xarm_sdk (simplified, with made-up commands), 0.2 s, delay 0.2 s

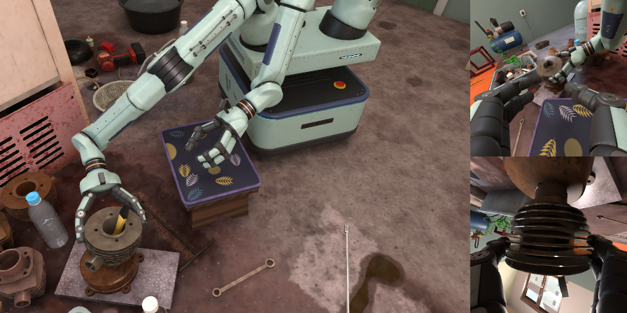R 512 -792 192, 94 7 -35, -15 96 -22, 144, tips 0 -84 177, 15 81 178, -15 83 179. L 433 -517 334, 31 -87 -38, -94 -24 -24, 59, tips 0 42 176, 15 -40 178, -15 -40 178. Camera 1142 -688 1090, -64 26 -73, 33 94 4
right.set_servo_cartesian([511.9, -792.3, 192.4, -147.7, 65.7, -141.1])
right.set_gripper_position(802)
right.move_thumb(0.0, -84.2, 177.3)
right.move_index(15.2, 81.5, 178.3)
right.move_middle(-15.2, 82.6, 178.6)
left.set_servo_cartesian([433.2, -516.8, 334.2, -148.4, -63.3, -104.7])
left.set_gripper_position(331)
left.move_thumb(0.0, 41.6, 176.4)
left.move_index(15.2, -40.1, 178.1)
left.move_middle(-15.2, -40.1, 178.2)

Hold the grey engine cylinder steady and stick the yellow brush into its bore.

right.set_servo_cartesian([513.9, -799.4, 197.0, -151.0, 66.5, -144.6])
right.set_gripper_position(719)
right.move_thumb(0.0, -47.2, 182.1)
right.move_index(15.2, 51.2, 182.5)
right.move_middle(-15.2, 49.6, 183.4)
left.set_servo_cartesian([433.1, -516.6, 334.8, -148.3, -63.3, -104.8])
left.set_gripper_position(334)
left.move_thumb(0.0, 41.8, 176.5)
left.move_index(15.2, -40.3, 178.2)
left.move_middle(-15.2, -40.3, 178.2)
